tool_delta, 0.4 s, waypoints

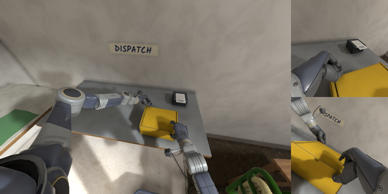R 157 576 345, -16 80 58, 6 -58 81, 35, tips 15 12 125, 15 81 125, 7 44 74, -10 40 66, -21 39 60. L 44 586 552, 67 72 -18, -26 0 -96, 0, tips 15 -41 122, 19 -51 126, 6 -44 68, -10 -41 61, -22 -40 55. Base. Head 10 42. Camera 687, 0 67 74, 100 0 0

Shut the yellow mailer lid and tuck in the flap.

R499505503500503495485t502504500i500500500m500500500r500500500l501500499 L492504496504500496500t498501500i500500499m500501500r500500501l500500500 B500500500
